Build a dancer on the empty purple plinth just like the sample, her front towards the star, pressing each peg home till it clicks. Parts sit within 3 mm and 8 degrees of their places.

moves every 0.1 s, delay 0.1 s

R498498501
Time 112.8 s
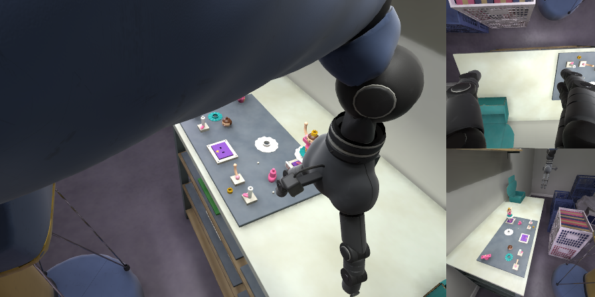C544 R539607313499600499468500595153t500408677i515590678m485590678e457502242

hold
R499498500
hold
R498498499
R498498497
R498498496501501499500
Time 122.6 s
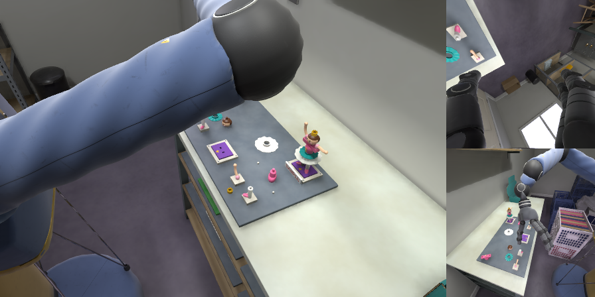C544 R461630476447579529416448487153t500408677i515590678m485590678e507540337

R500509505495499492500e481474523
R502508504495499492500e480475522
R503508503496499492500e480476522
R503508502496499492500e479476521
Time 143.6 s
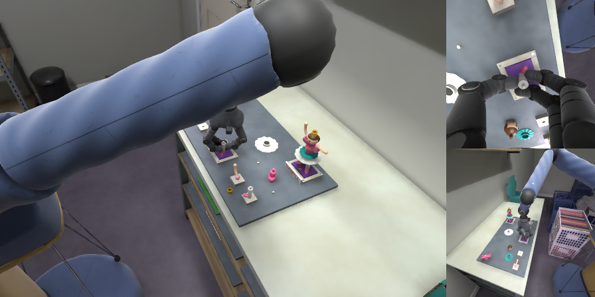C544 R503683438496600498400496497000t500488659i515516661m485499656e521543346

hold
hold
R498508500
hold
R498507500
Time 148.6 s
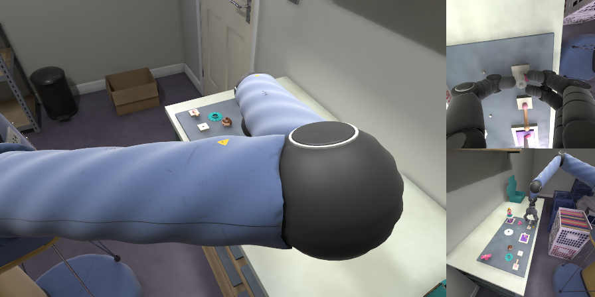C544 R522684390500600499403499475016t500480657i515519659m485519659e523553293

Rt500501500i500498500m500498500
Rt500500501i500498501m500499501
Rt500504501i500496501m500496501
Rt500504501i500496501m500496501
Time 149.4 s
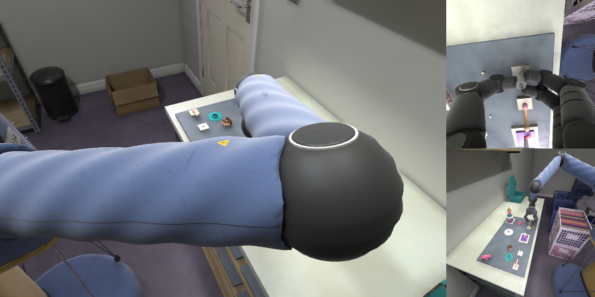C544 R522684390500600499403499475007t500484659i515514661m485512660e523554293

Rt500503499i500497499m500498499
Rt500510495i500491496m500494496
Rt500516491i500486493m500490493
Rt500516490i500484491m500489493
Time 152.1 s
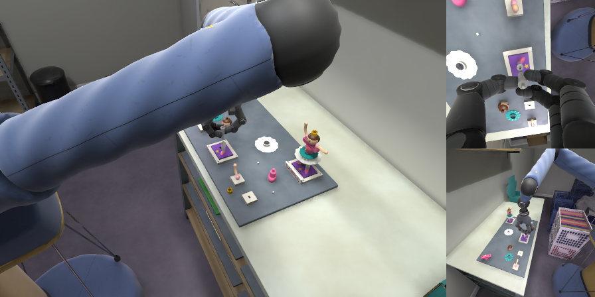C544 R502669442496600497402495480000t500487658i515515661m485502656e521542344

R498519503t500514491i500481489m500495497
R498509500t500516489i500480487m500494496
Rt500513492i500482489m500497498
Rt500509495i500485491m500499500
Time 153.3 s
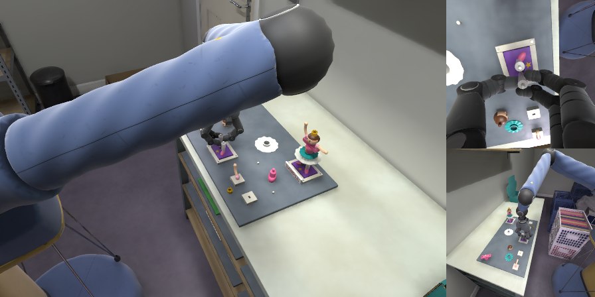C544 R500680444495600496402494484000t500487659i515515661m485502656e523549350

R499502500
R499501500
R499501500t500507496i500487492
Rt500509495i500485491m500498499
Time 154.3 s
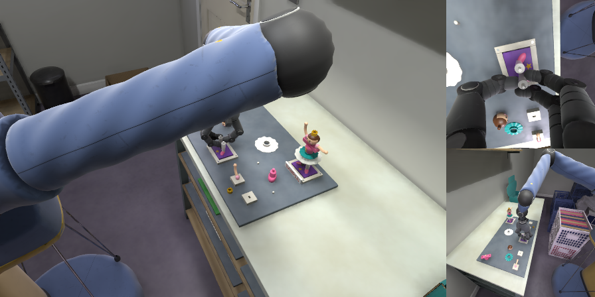C544 R500681444495600496402495484000t500488658i515515661m485500655e523550350

R498497500500500499500t500508496i500484491m500500501
R498499500t500506497i500486492m500502501
R499501501
R499502500
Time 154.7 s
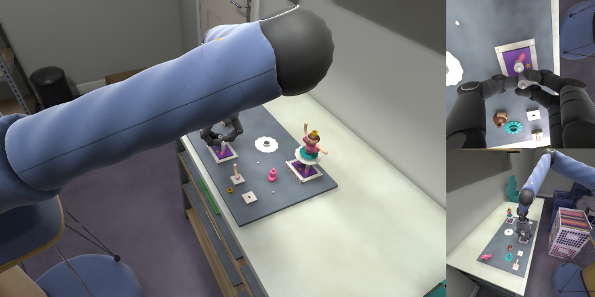C544 R500681444496600496401495483000t500487659i515515661m485501657e523549350

R499502500
Rt500508496i500484491m500498499
Rt500510495i500483490m500497498
Rt500508496i500485491m500499499
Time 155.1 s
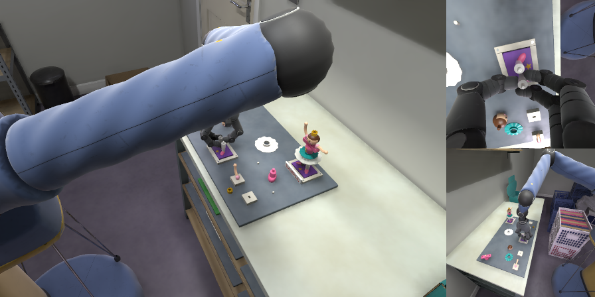C544 R500682444496600496401495484000t500487659i515515661m485501656e523550351

Rt500507497i500486492m500501500
hold
R498500500
R498502500e499500504
R499503501e499501504
R499503501e500503503
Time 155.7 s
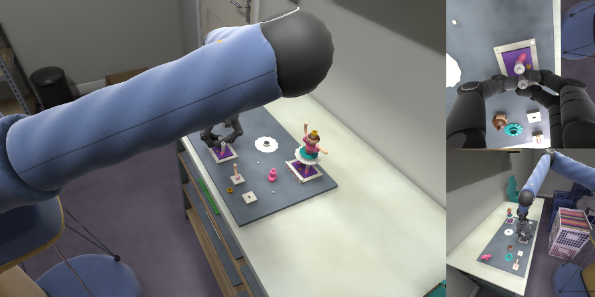C544 R500683444496600496401495483000t500487659i515515661m485502656e523550351

R498504500e501506502
R498506500t500508496i500484491m500498500e502508502
R499507500t500510495i500483490m500497499
R499508500t500512494i500481489m500496498
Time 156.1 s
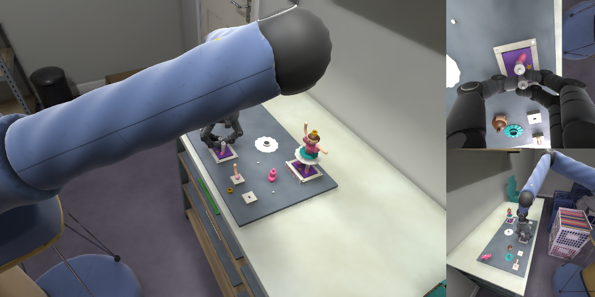C544 R500683444496600496401495484000t500487658i515515661m485501656e523550351

Rt500514492i500480489m500495497
Rt500515491i500479488m500494496
Rt500516491i500478487m500494496
Rm500494496
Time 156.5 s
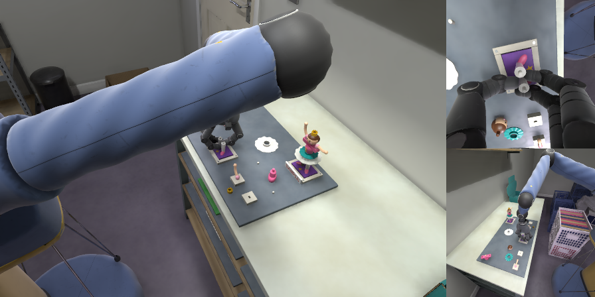C544 R500685444496600496401495484000t500488658i515514660m485500656e523551351

hold
R498503502
R498504502
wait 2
R498505502
hold
Rt500517488i500480491
R498506501
hold
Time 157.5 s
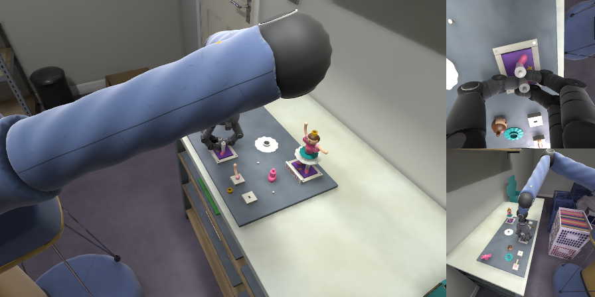C544 R501685444496600496401495484000t500488658i515515660m485500656e523551352

hold
R497501502
R497498502t500513492i500485493m500495497
Rt500505497i500494498m500498499
R497498502500500499500t500499500i500501500m500501500
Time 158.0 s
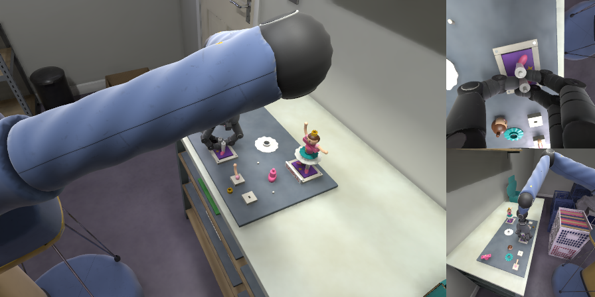C544 R501685444496600496401495484000t500488658i515515661m485499656e523551352

Rt500498500i500502500m500502500
Rt500497500i500504500m500504500
Rt500496499i500504499m500505500
Rt500491500i500508499m500515502
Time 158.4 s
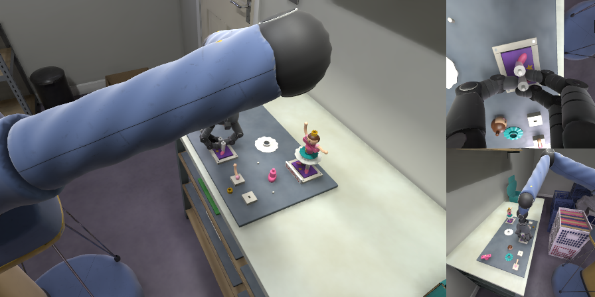C544 R500685444496600496401496484002t500485658i515517661m485502656e523551352

R499499500t500494500i500504499m500515503
Ri500499500m500512503
Ri500497500m500506502
R499498500m500503501
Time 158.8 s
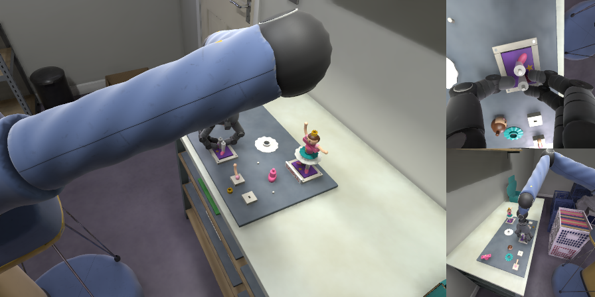C544 R500685444496600496401496484018t500479658i515521660m485517659e523551352

R499494500
R499488500
R498480500
R499475500t500497500i500503500m500504500
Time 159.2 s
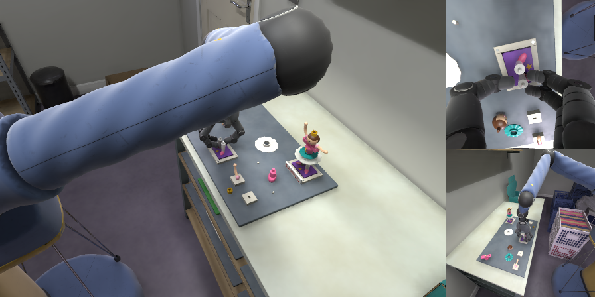C544 R500682444496600496401496484018t500479658i515519660m485519660e523550351

R504474496500501500500
R510477491500504500500e499490484
R518482485500509500500e501493477
R524489480500514500500e503499473
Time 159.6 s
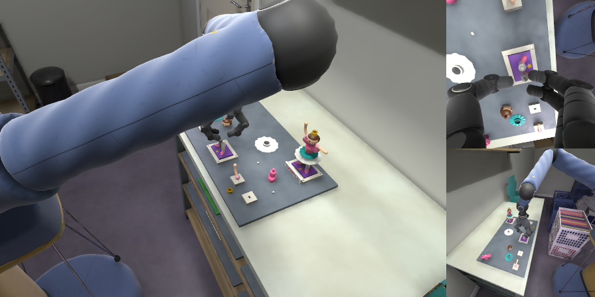C544 R503672442497600496401496488024t500476658i515522660m485523660e522544346

R527494478500516500500
R525496479500517499500
R524498480500518499500
R524499480500518499500
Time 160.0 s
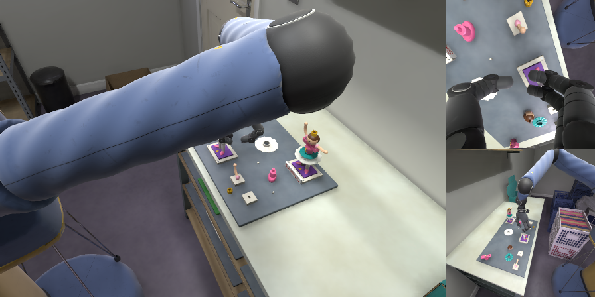C544 R515670432496600498401496512025t500476658i515522660m485523660e523545334

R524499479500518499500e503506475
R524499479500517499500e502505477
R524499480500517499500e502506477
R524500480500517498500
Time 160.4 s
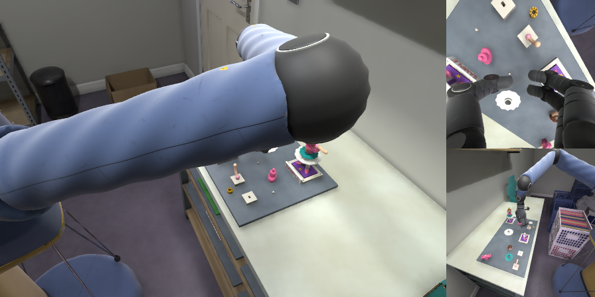C544 R526670424496600499407497537025t500476658i515522660m485523660e525547323

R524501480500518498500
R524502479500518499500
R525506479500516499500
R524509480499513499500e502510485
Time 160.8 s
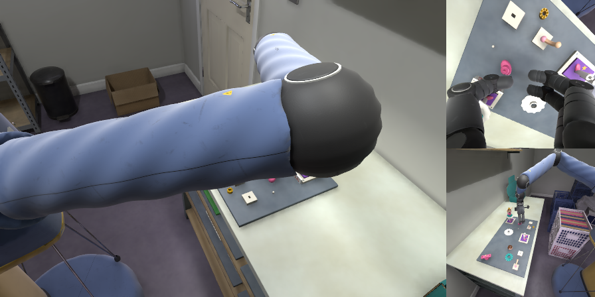C544 R536671415498600500420498560025t500476658i515522660m485523660e525551313

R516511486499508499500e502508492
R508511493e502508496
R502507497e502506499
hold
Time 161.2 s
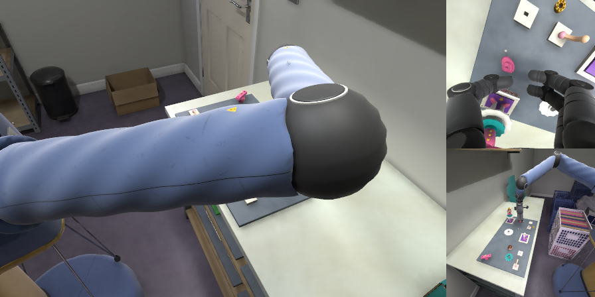C544 R543677410498600500426499567025t500476658i515522660m485523660e526554309

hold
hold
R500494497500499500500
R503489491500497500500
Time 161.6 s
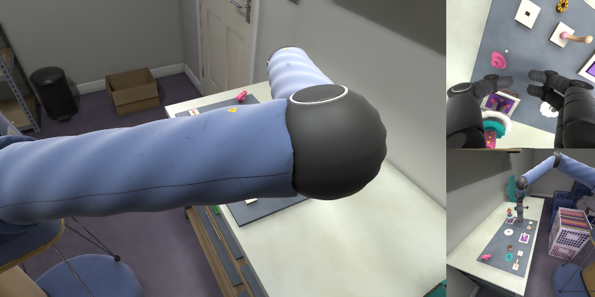C544 R543677409499600500426499567025t500476658i515522660m485523660e526554309

R507491481500493499500
R510497473500490499500
R509503477500492499500
R505507487500495500500
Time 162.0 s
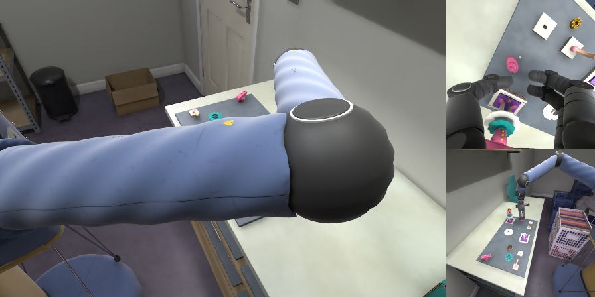C544 R547675401499600500419500559025t500476658i515522660m485523660e525554301

R501506495e500502498
Re500500501
hold
hold
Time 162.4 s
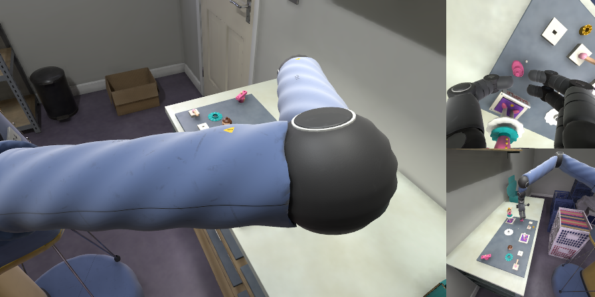C544 R548677399499600500417499556025t500476658i515522660m485523660e524554299

R499494499
R500490499500501500500
R501491496
R501496492500501500500
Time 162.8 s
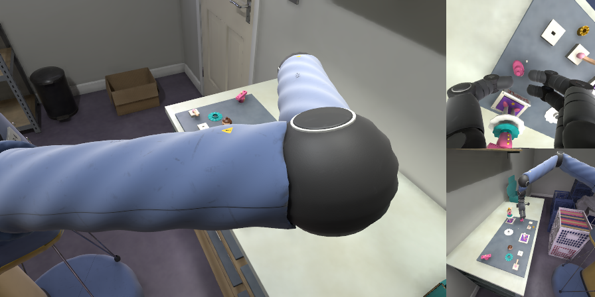C544 R548675398499600500418499557025t500476658i515522660m485523660e524554298

R501502493500501500500
R500506496
R499505499500501499500
hold
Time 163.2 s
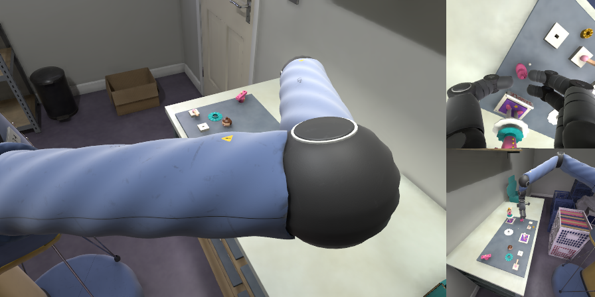C544 R549676396499600500418499558025t500476658i515522660m485523660e524555296

hold
hold
hold
R499504500
R499509500
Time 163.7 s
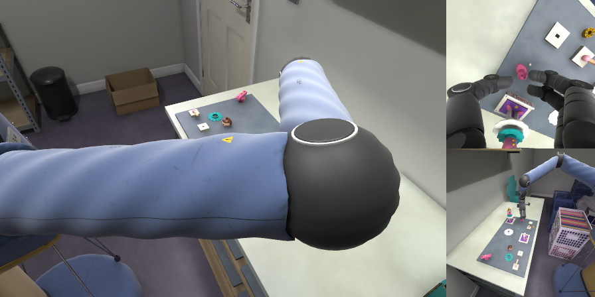C544 R549677395500600500419500558025t500476658i515522660m485523660e524555296

R499513500
R499514500500500501500t500503500i500498500m500497500
R499511500t500504499i500498499m500498499e502505503
R499507500t500502500i500498500m500498500e501502503
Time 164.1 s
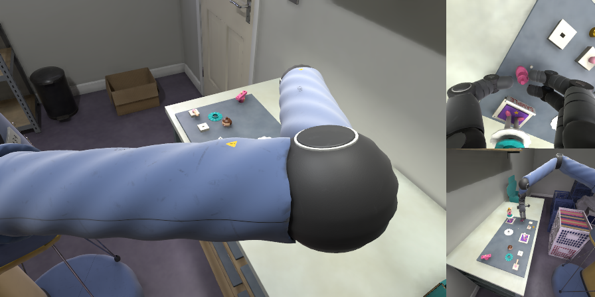C544 R549682395499600500419499558024t500476658i515522660m485522660e525558297

R498503500t500502499i500498499e501503501
R498502500t500505499i500496499m500497499e502506502
Rt500499501i500500501m500500501
Rt500498502i500501501m500500501
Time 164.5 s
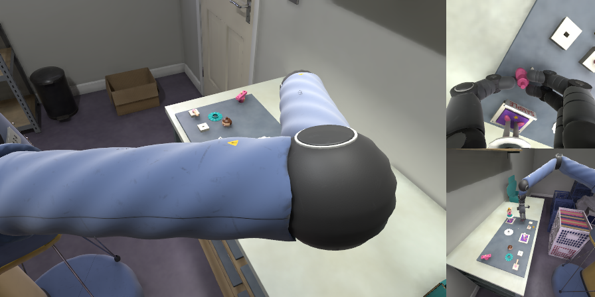C544 R549685395499600500419499558017t500480657i515519659m485520659e525558297

hold
Rt500504500i500495500m500495500
Rt500505500i500495500
Rt500505500i500495500m500495500
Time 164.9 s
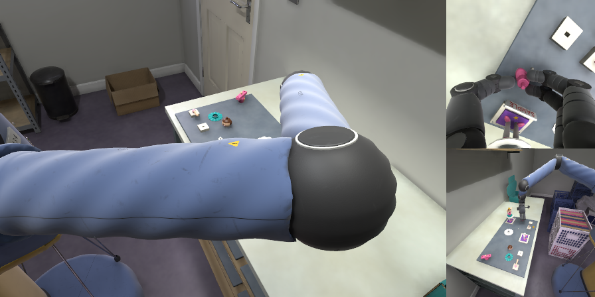C544 R549685395499600500419499558017t500479659i515519660m485519660e525559297

Rt500504500i500495500m500495500
Rt500499500i500499500m500499500
Rt500503496i500496497m500496497
Rt500509494i500492495m500492495
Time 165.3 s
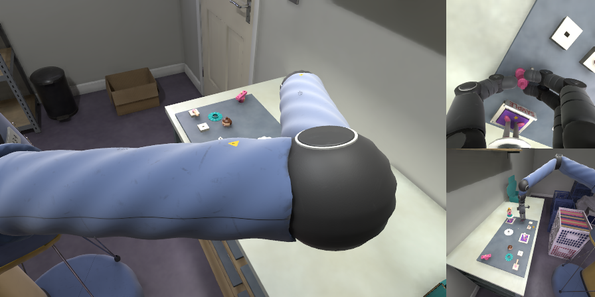C544 R549685395499600500419499558010t500483659i515515661m485515661e525558297

Rt500513492i500490494m500489494
hold
Rt500512494i500490495m500488494
hold
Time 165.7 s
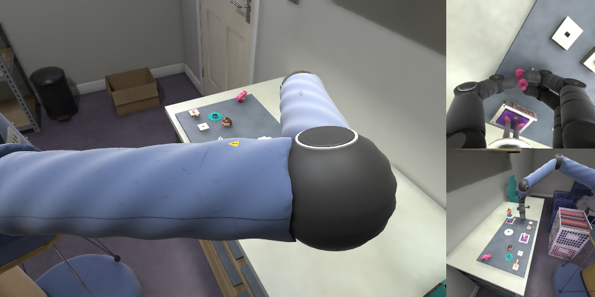C544 R549685395499600500419499558007t500485657i515513659m485515660e525559297

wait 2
R499493500
R498487501
R496481503
R491479507500498500500
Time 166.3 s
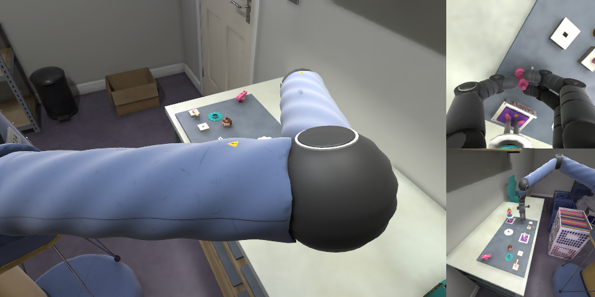C544 R549683395499600500419499558007t500485657i515513659m485515660e525558297

R482478517500494500500
R472479526500491501500e500488518
R466483531501487501500e500487523
R464486533501484501500e501491524
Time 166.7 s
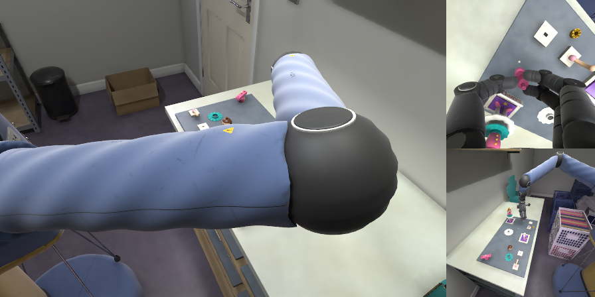C544 R542674402498600500415498552007t500485657i515513659m485515660e524553301

R463488534502483501500e501493526
R463489534502483502500e500492527
R463490534502482502500e500493529
R463490534501482502500e500494530
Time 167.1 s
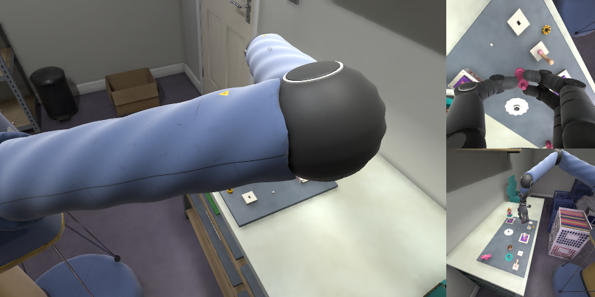C544 R527670416497600502405496530007t500485657i515513659m485515660e524548312

R463490535501483502500e499493532
R463490534501484502500e498494532
R466491531501487502500m500487493e498495529
R469495527501491502500e499498526
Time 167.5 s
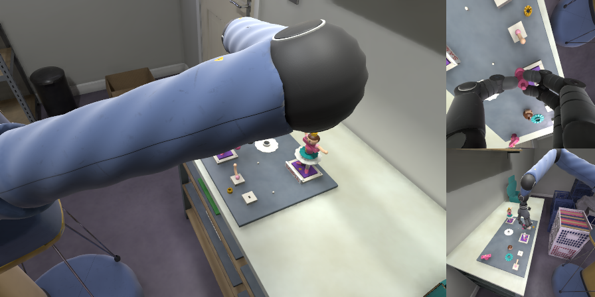C544 R512666431494600502400494505007t500485657i515513659m485515660e523544326

R478500519501495501500
R487504512
R494504505
hold
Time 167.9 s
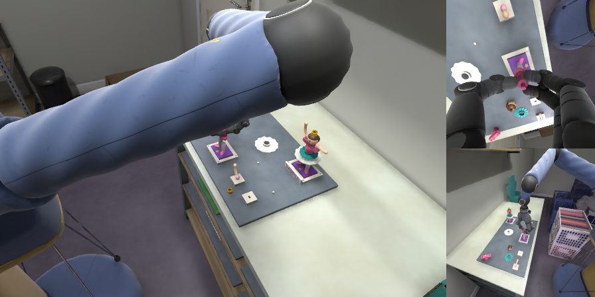C544 R503666439492600502400493496007t500485657i515513659m485515660e523543336

hold
hold
R498501500
R498503501500500501500
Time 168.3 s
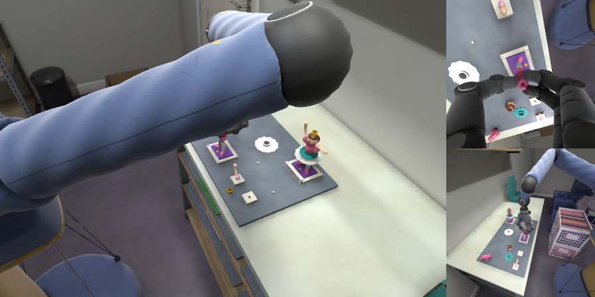C544 R502667439492600502400492496007t500485657i515513659m485515660e523544336

R498504500
R499504500
R499503500
R499502500
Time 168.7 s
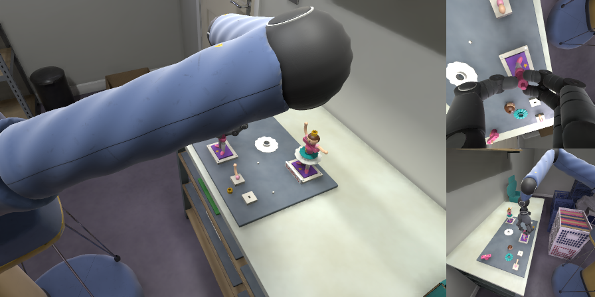C544 R502669440491600502400491496007t500485657i515513659m485515660e523545336

R499501500
R498501500t500511495i500490495m500487492
hold
R499500501
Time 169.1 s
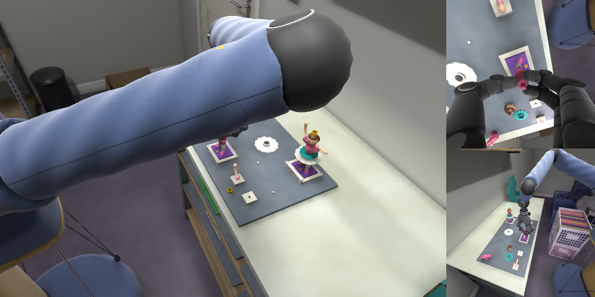C544 R502670439491600502400491496007t500485657i515513659m485515660e524546336

hold
hold
R498500500
R498501500
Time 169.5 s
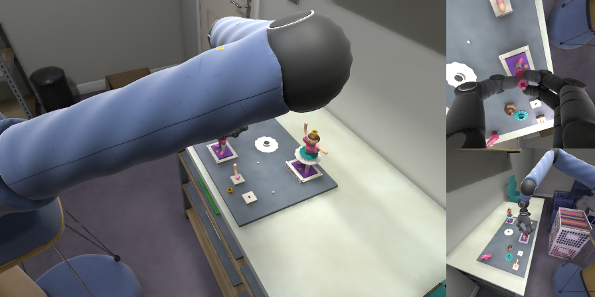C544 R502670440491600502400491496007t500485658i515513659m485515660e524546336

R499502500
R499503500
R499504500
R499506500
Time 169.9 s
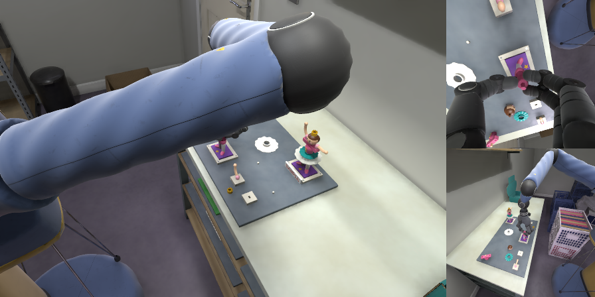C544 R502671440491600502400491496007t500485657i515513659m485515660e524547336

R499507500
R498507500
Rt500512493m500488494
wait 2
R498503500t500515491i500487493m500485492
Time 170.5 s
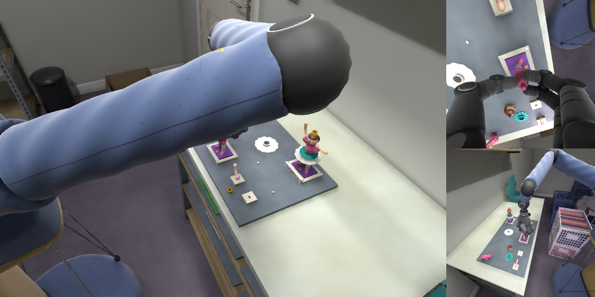C544 R502672440491600502400491496007t500485657i515513659m485515659e524547337

R498500500t500512493i500490495m500488494
Rt500504498i500496498m500496498
R499500500t500499500i500501500m500501500
Rt500498500i500502500m500502500
Rt500496500i500504500m500504500
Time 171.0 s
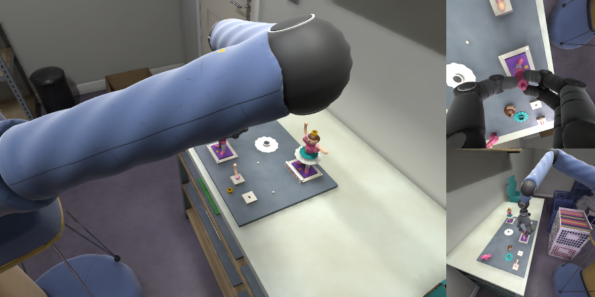C544 R502671440491600502400491496009t500484657i515514659m485515660e524547336

R498499500t500496500i500504500m500504500
hold
Rm500502500
Rt500499501i500502501
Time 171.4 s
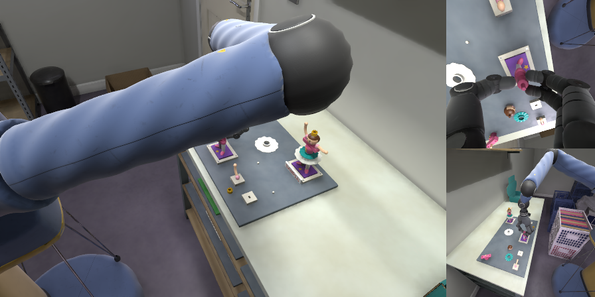C544 R502672439491600502400491496016t500480657i515518659m485519660e524547336

R499494500t500499501i500502501
R499488500t500496501i500505501m500504500e496491500
R499480501t500494501i500507501m500506501e495488498
R500476501m500505500
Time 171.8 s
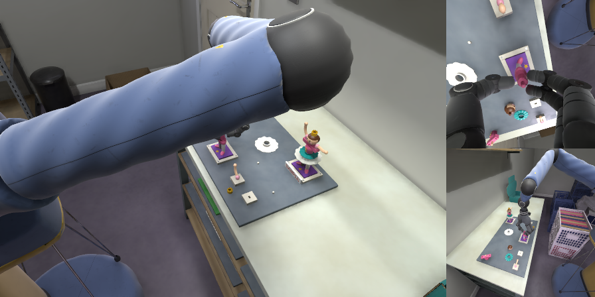C544 R502669439491600502400491496022t500477658i515521660m485522660e524545336

R508478503500499499500i500503500
R518485505499498499500m500501500
R529495509499497499500
R538506512499497498500e500503515
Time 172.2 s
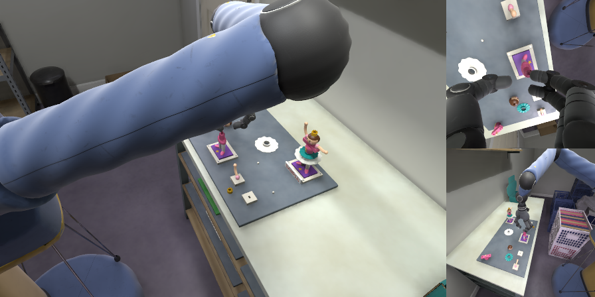C544 R508661441492600502400492494030t500473659i515525660m485526660e522541335

R542515513499496497500e501506519
R542518513499496496500
R542521513500496496500
R540524512500496496500
